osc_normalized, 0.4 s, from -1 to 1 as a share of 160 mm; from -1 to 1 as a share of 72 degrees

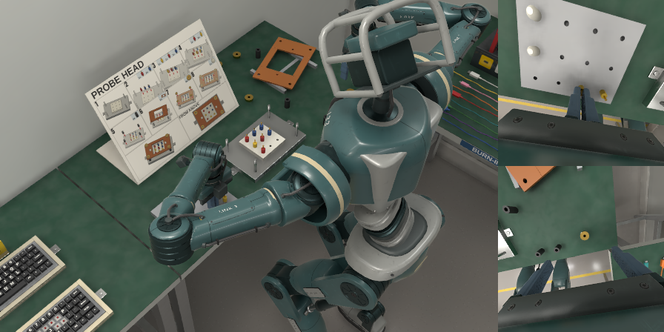R 301 -340 140, 1 1 -100, 0 -100 -1, 110. L 311 270 45, -1 0 -100, 0 -100 0, 5. Base. Camera -385 871 1357, 43 -45 -78, -74 -68 -1

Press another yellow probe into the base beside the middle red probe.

[0.000, 0.000, 0.000, 0.000, 0.000, 0.000, -1.00, 0.000, -0.001, 0.047, 0.000, 0.000, 0.000, 1.00, 0.000, 0.000, 0.000]
